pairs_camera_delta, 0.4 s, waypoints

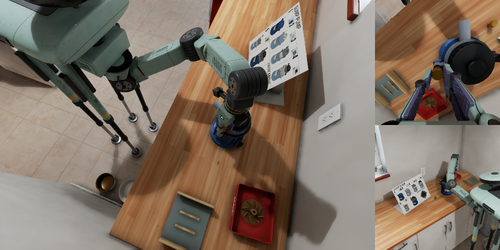R 130 4 638, -3 41 91, 82 -51 25, 25. Base. Camera 798, 2 -41 -91

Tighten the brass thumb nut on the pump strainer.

position x=+0 y=-1 z=-2 rotation rx=-0.1 ry=+2.7 rz=+6.2 grip=-13 | base forward=+0 left=+0 turn_left=+0.0
